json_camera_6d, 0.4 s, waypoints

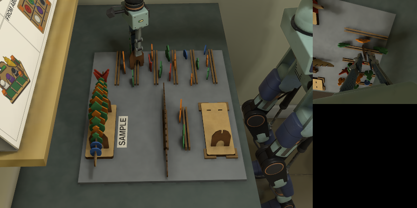R -74 -203 1581, 0 69 72, -46 -64 61, 20. Base. Camera 1097, -1 -69 -72
{"arm": {"position": [-0.074, -0.203, 1.581], "rotation": [-0.888, 0.333, -0.317, -0.460, -0.643, 0.612], "gripper": 0.020}, "base": [0.000, 0.000, 0.000]}

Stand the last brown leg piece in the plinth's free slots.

{"arm": {"position": [-0.074, -0.200, 1.584], "rotation": [-0.892, 0.322, -0.316, -0.451, -0.642, 0.620], "gripper": 0.000}, "base": [0.000, 0.000, 0.000]}
